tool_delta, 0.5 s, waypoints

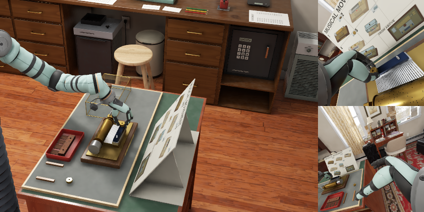R -531 815 824, 50 41 76, 80 10 -59, 81, tips 13 -10 103, 18 89 104, 3 90 105. L -112 994 1259, 0 100 1, -100 0 1, 16, tips 15 -25 104, 18 -53 105, 3 -53 105. Base. Camera 1894, 2 58 81, 100 -4 0

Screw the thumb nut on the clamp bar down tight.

R500499500 L498502500501501616485t498489497i500508497m500504498 B500500500
